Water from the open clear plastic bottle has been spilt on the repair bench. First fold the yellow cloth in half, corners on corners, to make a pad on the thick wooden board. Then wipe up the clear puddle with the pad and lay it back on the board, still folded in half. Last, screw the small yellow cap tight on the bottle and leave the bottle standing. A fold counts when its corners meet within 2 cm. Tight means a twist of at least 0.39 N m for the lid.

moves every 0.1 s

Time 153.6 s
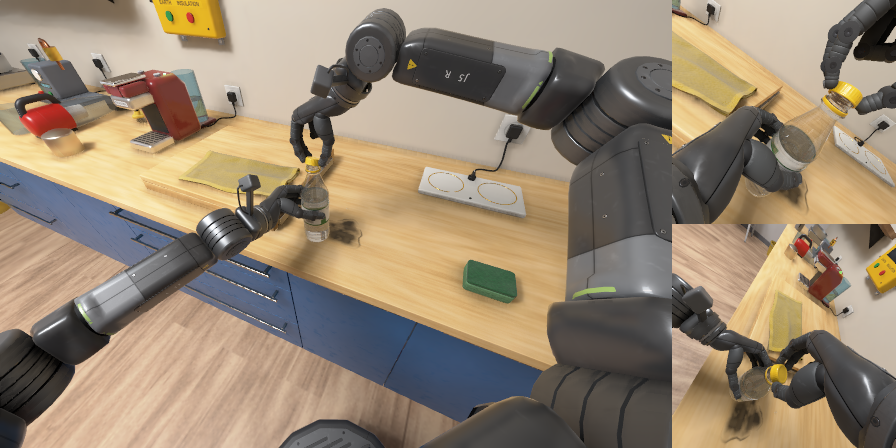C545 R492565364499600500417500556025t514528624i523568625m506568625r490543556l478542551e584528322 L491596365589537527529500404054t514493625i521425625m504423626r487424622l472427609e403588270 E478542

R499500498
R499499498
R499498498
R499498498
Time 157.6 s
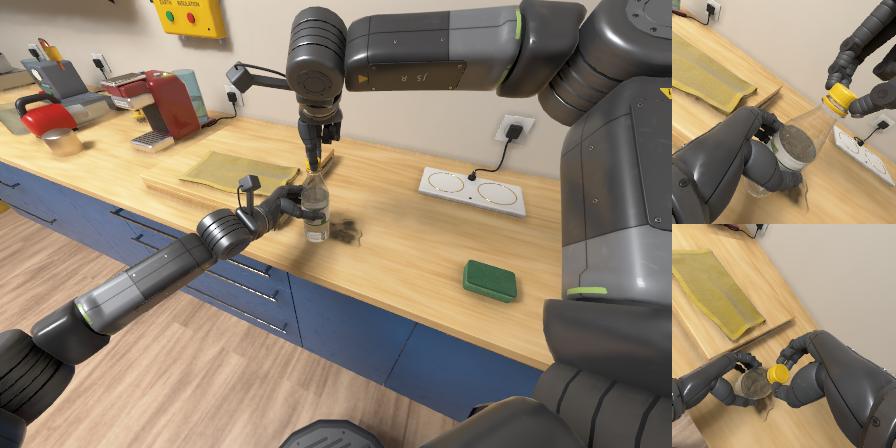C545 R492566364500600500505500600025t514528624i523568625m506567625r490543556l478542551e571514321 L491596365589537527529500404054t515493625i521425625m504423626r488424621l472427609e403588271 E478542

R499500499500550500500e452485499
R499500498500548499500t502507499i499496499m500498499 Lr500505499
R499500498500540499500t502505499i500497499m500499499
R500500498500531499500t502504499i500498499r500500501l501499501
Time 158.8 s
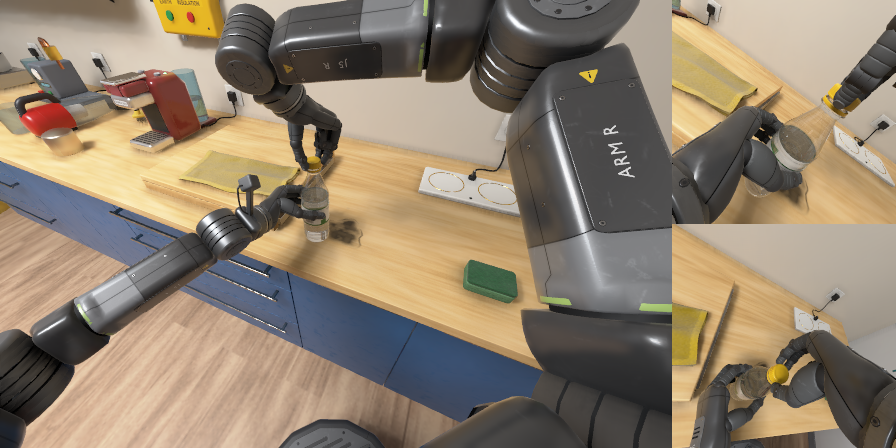C545 R491566363500600500569500572027t515526625i524569626m507568626r490542558l478541553e549510321 L491596365589537527529500404054t515493625i521425625m504423626r488424621l472427609e404588270 E478542

Rt500499500i500502500m500502500
Rt500498500i500503500m500503500
Rt500497500i500503500m500503500
Rt500494500i500504500m500505500r500500502l501499502
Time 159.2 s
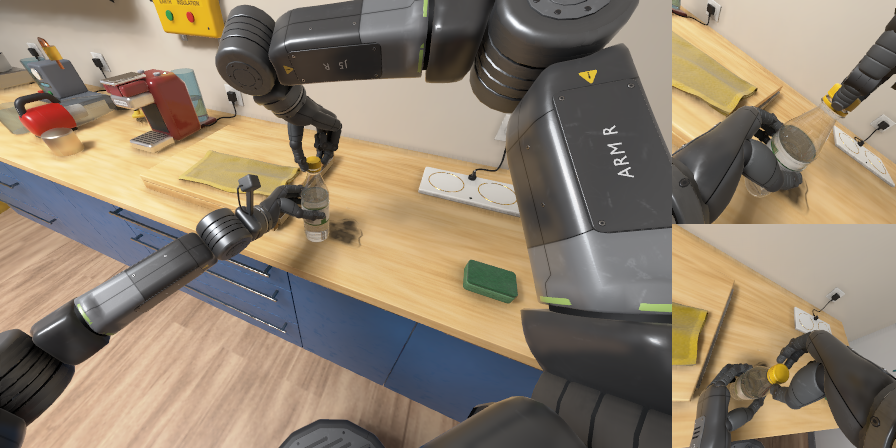C545 R491566363500600499569500572033t515524625i524572626m507571626r490542559l478541553e549510321 L491596365589537527529500404054t515493625i521425625m504423626r488424621l472427609e404588270 E478542

Rl501498503
hold
Rr500500502l501499503
R500499499500494500500l500500502
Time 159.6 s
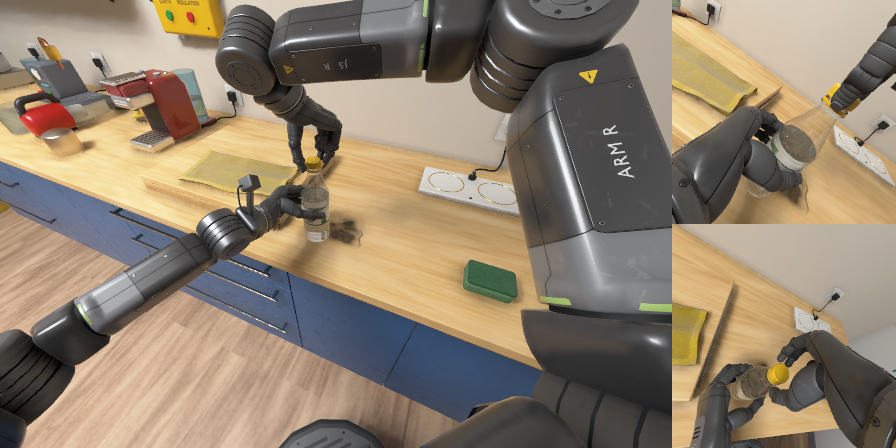C545 R491566363500600499569500573039t515520624i524574626m507574626r490542562l479539557e549510321 L491596365589537527529500404054t515493625i521425625m504423626r488424621l472427609e404588270 E478542

R500499499500484500500r500500502
R501499499500472500500r500500502l500500502
R502498498500461500500r500500502
R501498499500454501500e544506499
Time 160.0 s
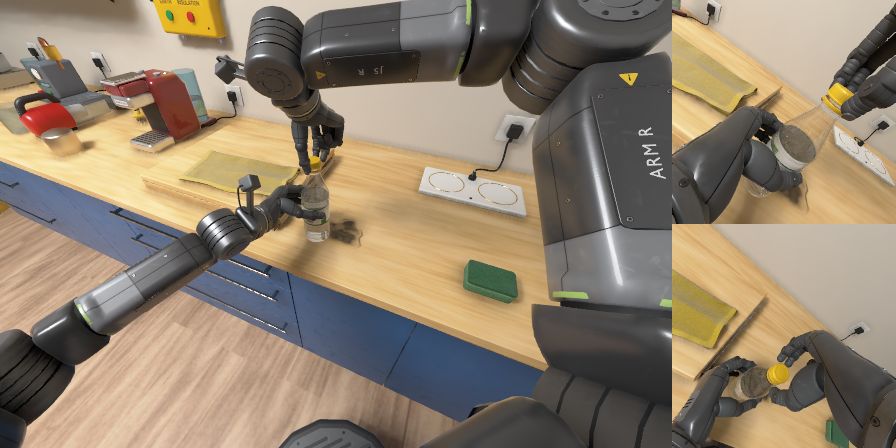C545 R492566363500600499531501595040t515519625i524574626m507574626r490542564l479539559e559510321 L491596365589537527529500404054t515493625i521425625m504423626r488424621l472427609e404588270 E478542

R501498499501452501500r500499501
R501499499501452501500r500499501
R500499499500452500500
R500499500500452500500r500499501
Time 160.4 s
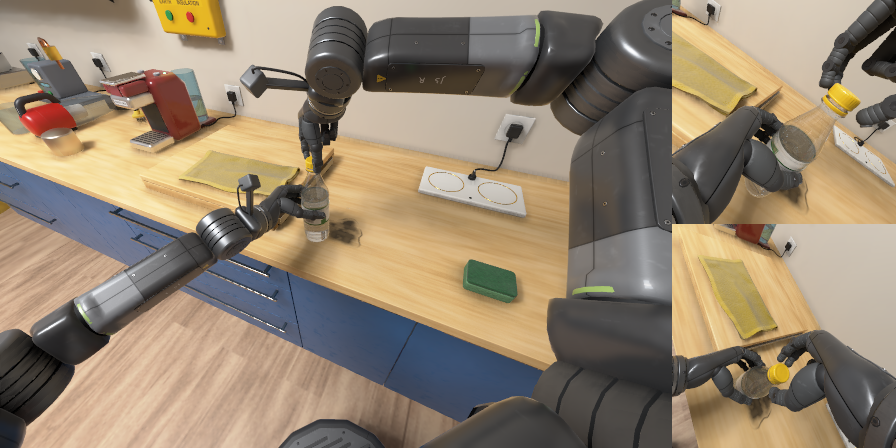C545 R492566363500600500464501593040t515519625i524574626m507574626r490541565l479539559e576517321 L491596365589537527529500404054t515493625i521425625m504423626r488424621l472427609e403588270 E478542

R500499500500451500500
R500499500500457501500e519521502
R500499499500464501500
R499498499500476500500
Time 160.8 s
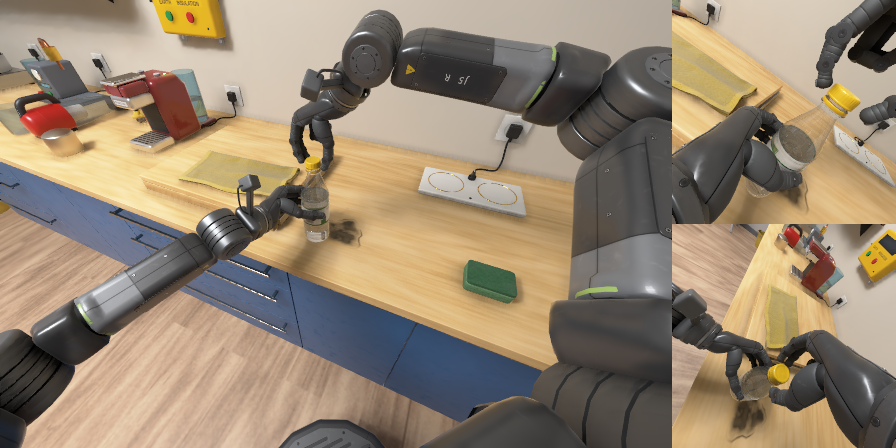C545 R492566364500600500420500560040t515519625i524574626m507574626r490540566l479539559e584525321 L491596365589537527529500404054t515493625i521425625m504423626r488424621l472427609e403588270 E478542

R499499499500489500500
R499499498
hold
hold
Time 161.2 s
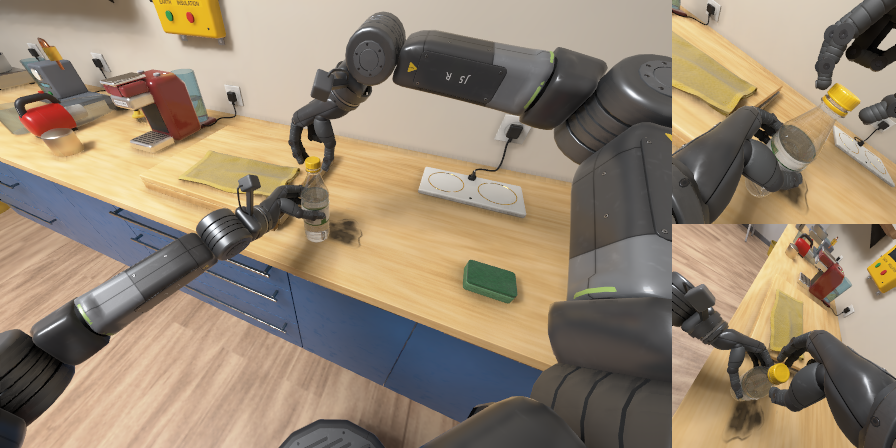C545 R492566364500600500417500556040t515519625i524574626m507574626r490540566l479539559e585527322 L491596365589537527529500404054t515493625i521425625m504423626r488424621l472427609e403588270 E478542

Rt500503500i500496500m500497500
Rt500505500i500494500m500494500
Rt500505500i500494500
Rt500505500i500496500m500495500
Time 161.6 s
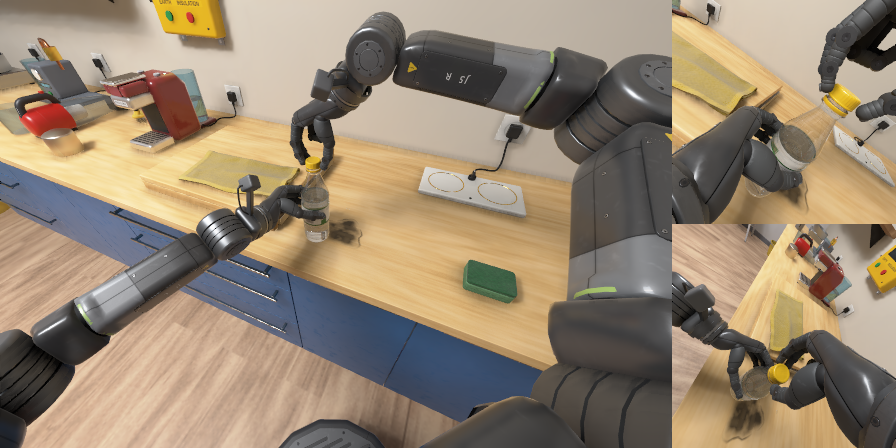C545 R492566364500600500417500556030t515524624i524569626m507569626r490540566l479539559e585527322 L491596365589537527529500404054t515493625i521425625m504423626r488424621l472427609e403588270 E478542

Rt500503499i499498499m500499499
Rt500506499i499496499m500497499r500501498l500501498
R500499498500501500500r500500497l501500497
R500499498500510500500t500507499i500495499m500496499r500500497l501501497
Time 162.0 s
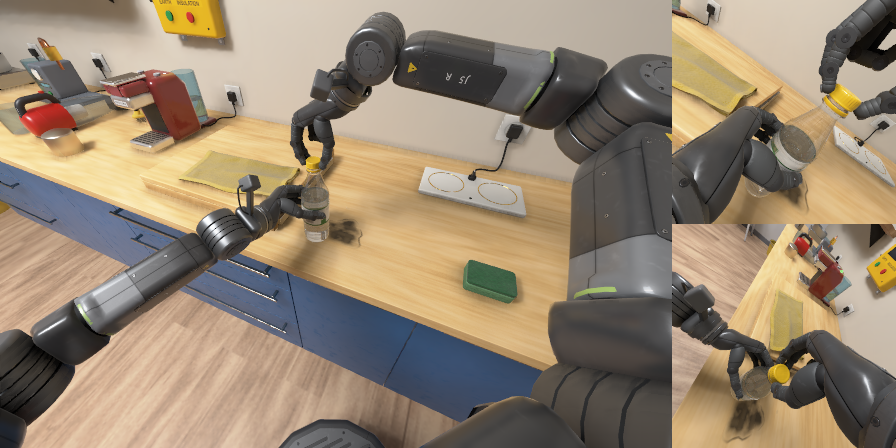C545 R492566364499600499418500557026t515527624i524568625m507567625r490540564l479539557e585527322 L491596365589537527529500404054t515493625i521425625m504423625r488424621l472427609e403588270 E478542

R500499498500521499500i500495499r500500497l501501497
R499499497500534499500t501507499i500494499m499495499r500500497
R499499497501543499500r500500497l500500498
R499499498501548500500t503507499r500500497l500500498e473473497
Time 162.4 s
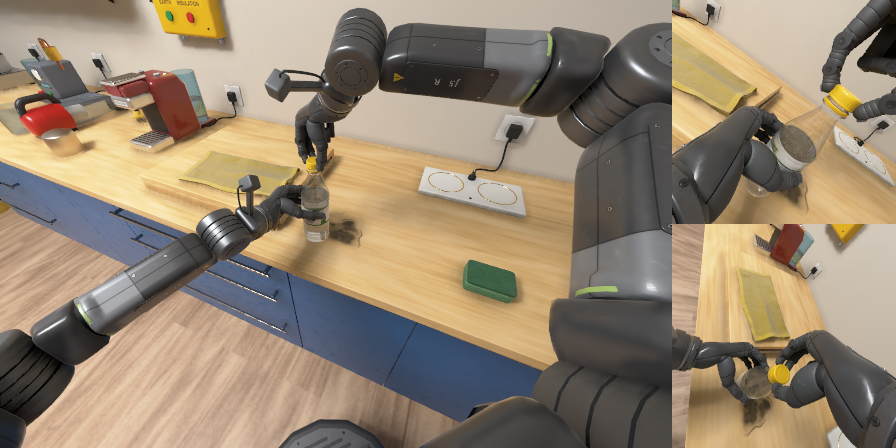C545 R492566363500600500455500589025t514527624i524566625m506567625r490540560l479540554e581521321 L491596365589537527529500404054t515493625i522425625m504423625r488424621l472427609e403588270 E478542

R499499498500549500500t503506498i499497499m500497499l500500498
R498499498500549500500t502505499m500498499r500501498l500501499
R498498498500548500500t501504499
R499498498500548500500r500501501l500500501e453485499
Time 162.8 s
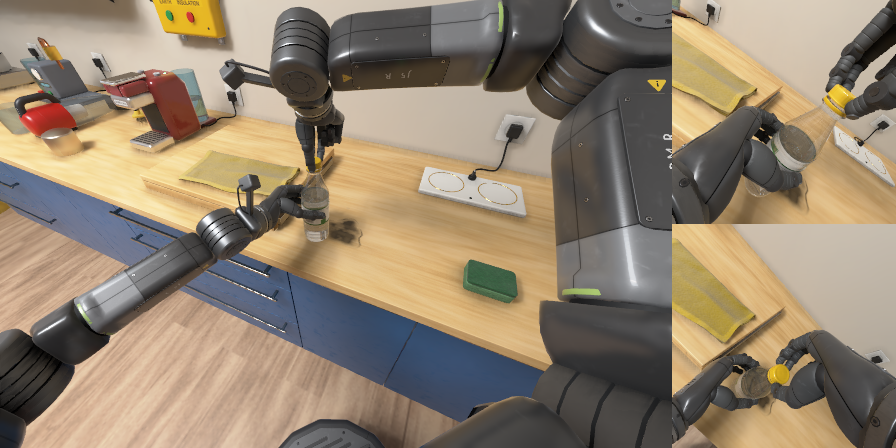C545 R492566363500600499522501597026t515526624i524567625m506567625r490541558l479541553e566512321 L491596365589537527529500404054t515493625i522425625m504423626r488424621l472427609e403588270 E478542

R499498498500547499500t501506499m500497499 Lt503468495i498516497r500505500
R499498498500540499500t502507498i499495499m500496499r499501500l501500500
R499498498500530500500t502508498r499501498l500501499
R500498499501517500500l500501498
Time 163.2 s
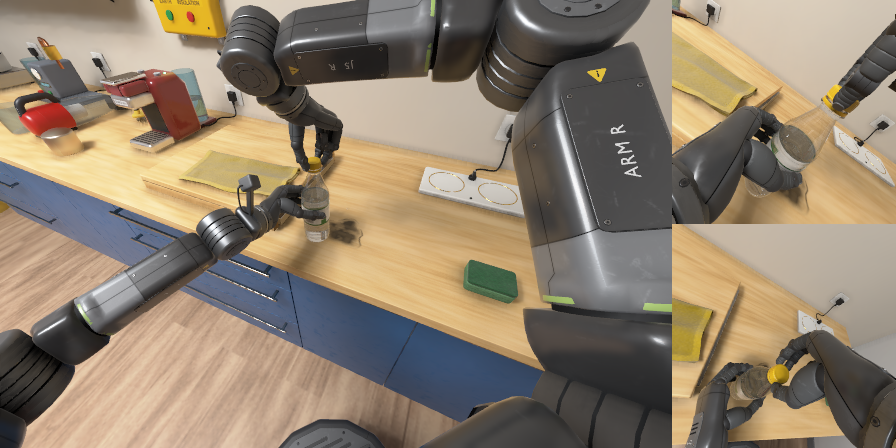C545 R492566363500600500567501574025t515527624i524567625m506567625r490542558l478541553e551509320 L492596365589537527529500404054t515493625i520425625m504423626r487424622l472427609e404588270 E478542

Rr500501498
hold
Rt501507499
R500498498
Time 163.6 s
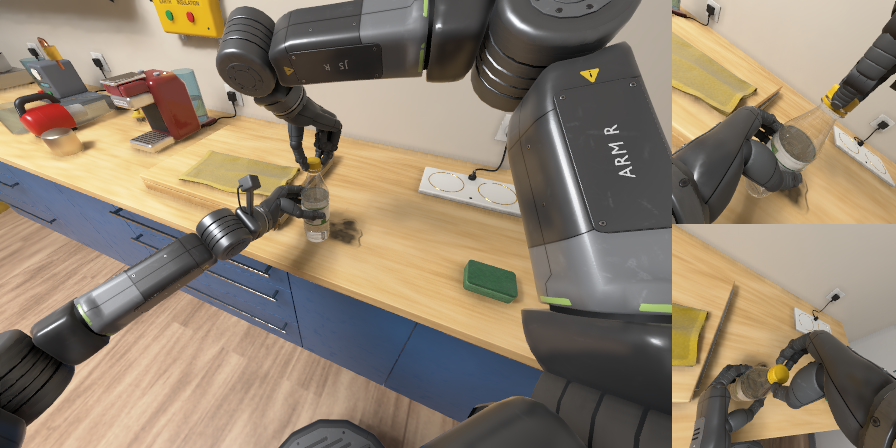C545 R491566363500600500569500572025t515527624i524567625m506566625r490543557l478541552e549509320 L491596365589537527529500404054t515493625i520425625m504423626r487424622l472427609e403588270 E478542

Rt500504499i500497499m500498499
Rt500500499i500501500m500501500
Rt500499500
Rt500498500i500502500m500502500
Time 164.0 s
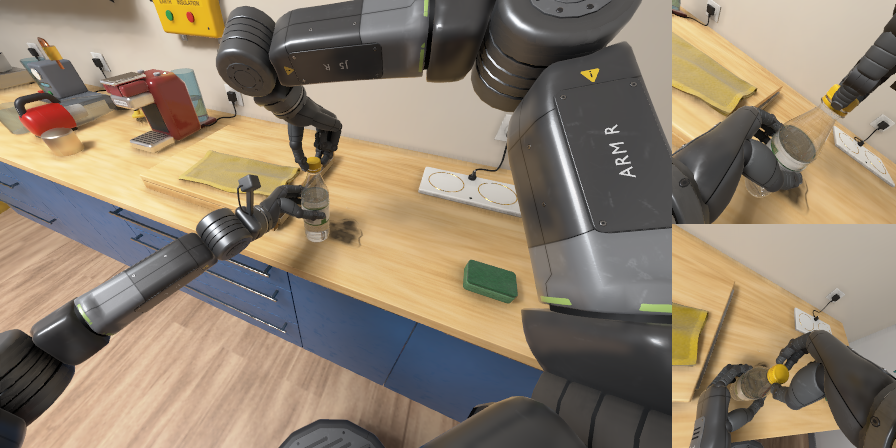C545 R491566363500600500569500573028t515525624i524569625m506568625r490543557l478541552e549509320 L491596365589537527529500404054t515493625i520425625m504423626r487424622l472427609e404588270 E478542

Rt500498500i500502500m500502500
Rt500497500i500503500m500503500
Rt500496500i499505500m500506500r500499502l500499502
Rt500496500i499504500r500500504l501497503
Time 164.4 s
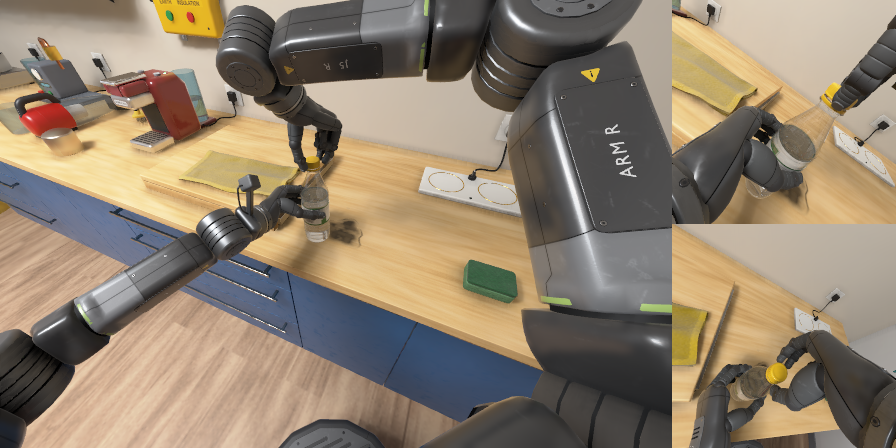C545 R491566363500600500569500573036t515522624i524573625m506572625r490542558l478541553e549509320 L491596365589537527529500404054t516493625i520425625m504423626r487424622l472427609e404588270 E478542

Rm500503500r500500504l501498505
Rr500499503l500500504
R500499499500495500500r500500502l500500503 Lt500469495r501505499
R500499499500485500500r500500502
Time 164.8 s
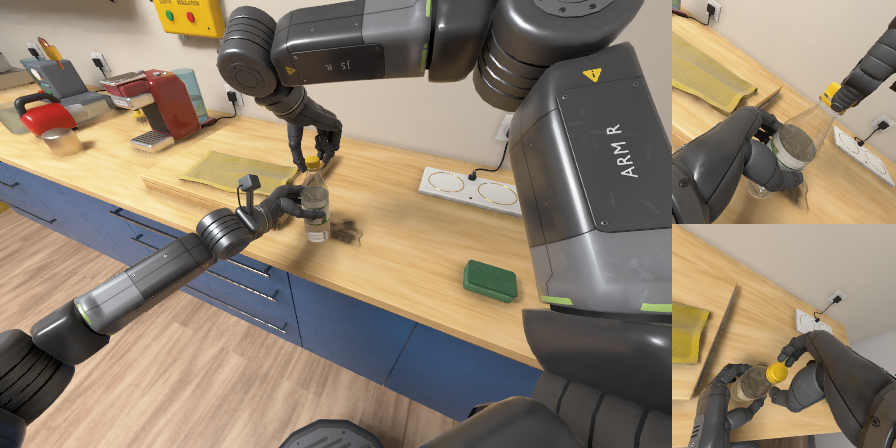C545 R491566363500600500565500576039t515520624i523574626m506574625r490542562l478539557e549509320 L491596365589537527529500404054t516493625i520425625m504423626r487425622l472427609e404588270 E478542

R501498499500472500500r500500502l500500502
R501499499500461500500r500500502
R502499499500454500500l501500502e544507500
R501499499500452501500r500499501
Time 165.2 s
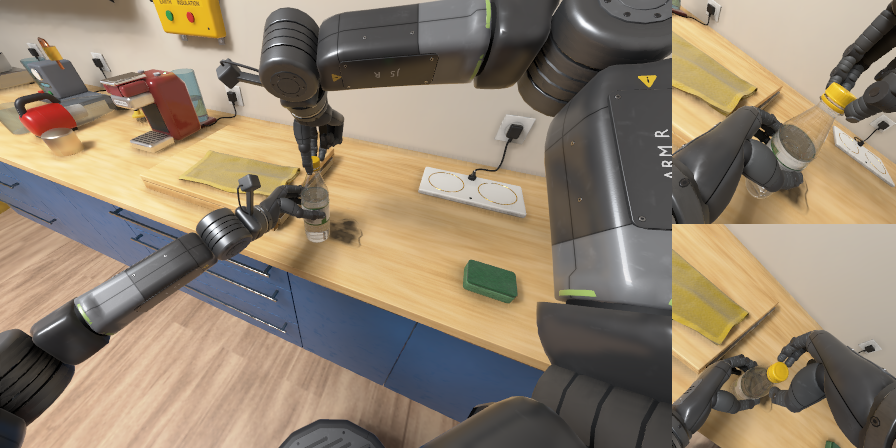C545 R492566363500600500523500597040t515520624i523574626m506574625r490542564l478539559e563511321 L491596365589537527529500404054t516493625i520425625m504423626r488425622l472427609e404588270 E478542

R501498499500452501500r500499501
R501499499500452500500r500499501 Lt499469495i500516496
R500499499500452500500r500499501e534522500
R500499499500452500500
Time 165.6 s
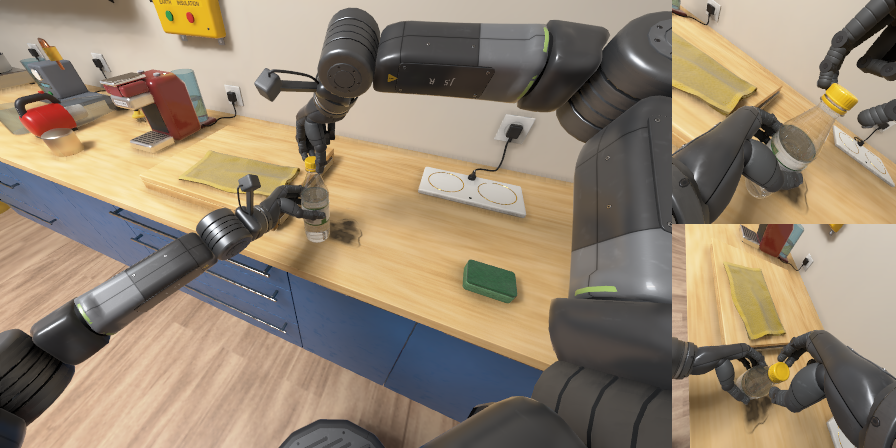C545 R492566363500600500449501586040t515520624i523574626m506574625r490540566l479539560e579519321 L491596365589537527529500404054t515493625i521425625m504424625r488425622l472427609e403588270 E478542

R500498500500456501500
R500499500500465501500
R499499500500477500500
R499499499500489500500
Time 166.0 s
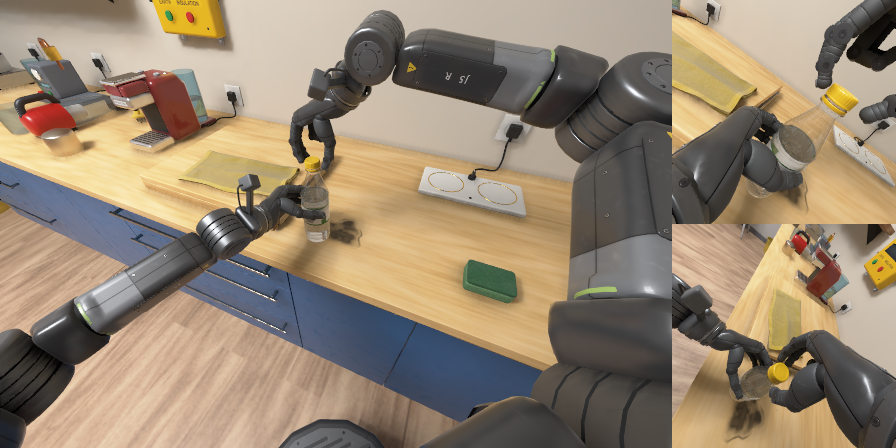C545 R492566364500600500417500556040t515520624i523574626m506574625r490540566l479539560e584527322 L491596365589537527529500404054t515493625i521425625m504424625r488425622l472427609e403588270 E478542

hold
hold
hold
Rt500502500i500497500m500497500
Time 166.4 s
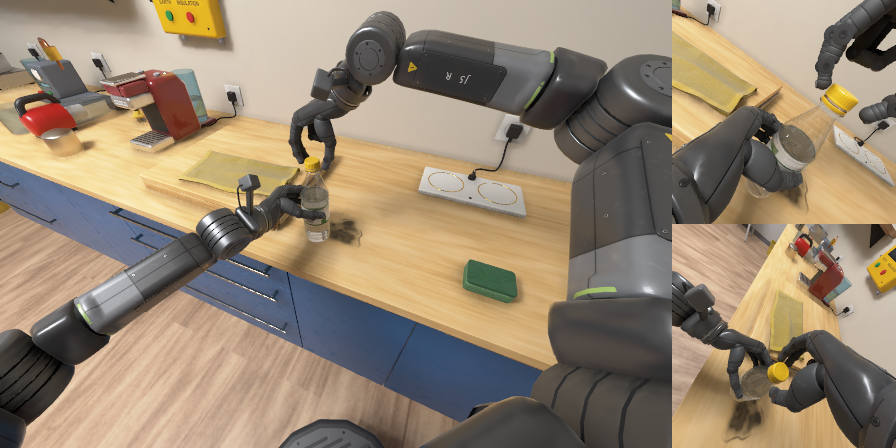C545 R492566364500600500417500556040t515520624i523574626m506574625r490540566l479539560e585527322 L491596365589537527529500404054t515493625i521425625m504424625r488425622l472427609e403588270 E478542

Rt500504500i500495500m500495500
Ri500495500m500495500
Rt500504500i500495500m500495500
Ri500499500
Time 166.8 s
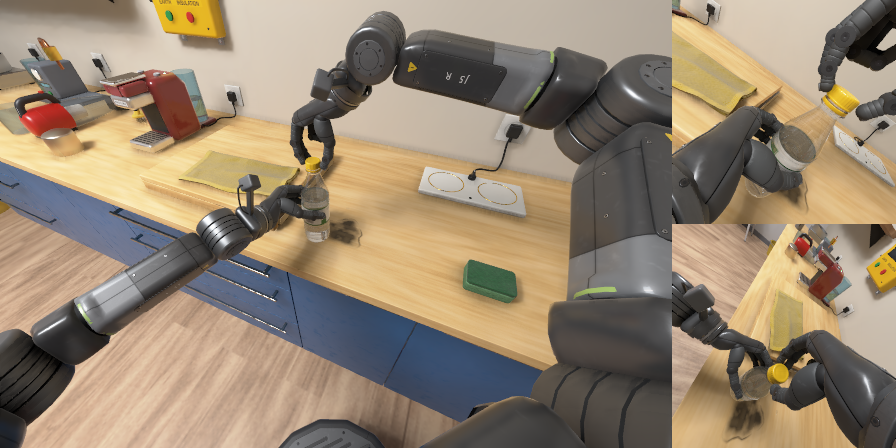C545 R492566364500600500417500556030t515524624i523569626m506568625r490540566l479539560e585527322 L491596365589537527529500404054t515493624i521425625m504424625r488424622l472427609e403588270 E478542

Rt500503501i500501500
Rt500501500i500497499m500499499l500500499
Rt500505499i500495499m500497499r500500498l500500498
R499499498500501500500t500503499r500500497l500500497
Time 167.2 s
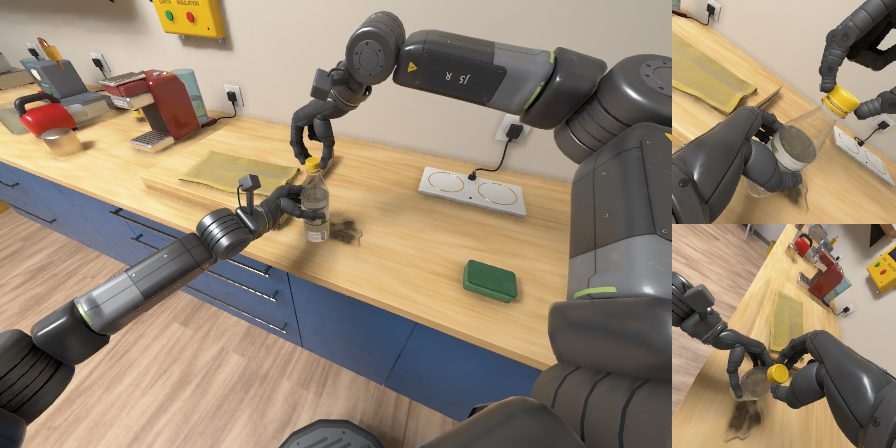C545 R492566364500600500417500556027t515526624i524568625m506567625r490540565l479539559e585527322 L491596365589537527529500404054t514493624i521425625m504424625r488424622l472427609e403588270 E478542

R499499498500509500500i500497499m500498499r500500497
R500499498500519500500t500503499m500498499r500500497l501500497
R500499497500530499500t501505499i499497499r500500497e493481495
R499498497500539499500l501501498
